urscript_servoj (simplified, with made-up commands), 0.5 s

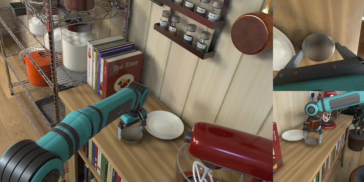R joints 22 1 105 0 75 -67, 614 -219 905, 0 0 -100, -71 71 0, 110. Camera -239 -259 1784, 80 4 -60, 14 -98 12
servoj([0.3763, 0.0123, 1.8283, -0.0013, 1.3008, -1.1640])
rq_move(0)

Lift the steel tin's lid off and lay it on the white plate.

servoj([0.3756, 0.0144, 1.8339, -0.0009, 1.2943, -1.1634])
rq_move(28)
